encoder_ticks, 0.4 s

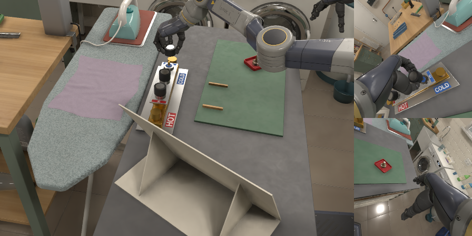R joints 47 68 -71 118 45 -97 55, 467 -159 200, 0 0 -100, 100 0 0, 96, tips 15 -12 123, 21 106 124, 4 106 125, -13 107 122, -28 104 102. L joints 22 83 -73 29 44 -66 50, 747 346 154, 0 0 -100, -78 -62 0, 29, tips 15 -23 124, 24 -68 125, 7 -67 125, -10 -43 56, -22 -42 51. Torso joints 658. Base. Camera -121 1122 893, 54 -51 -67, -67 -74 3
2582,2826,1242,3395,2560,941,2674,96,15,-12,123,21,106,124,4,106,125,-13,107,122,-28,104,102,2295,2993,1214,2381,2552,1294,2617,29,15,-23,124,24,-68,125,7,-67,125,-10,-43,56,-22,-42,51,658,0,0,2048

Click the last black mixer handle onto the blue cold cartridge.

2582,2826,1242,3395,2560,941,2674,96,15,-12,123,21,106,124,4,106,125,-13,107,122,-28,104,102,2303,2970,1201,2399,2525,1318,2646,14,18,-59,110,22,-48,119,5,-47,117,-10,-43,56,-22,-42,51,658,0,0,2048
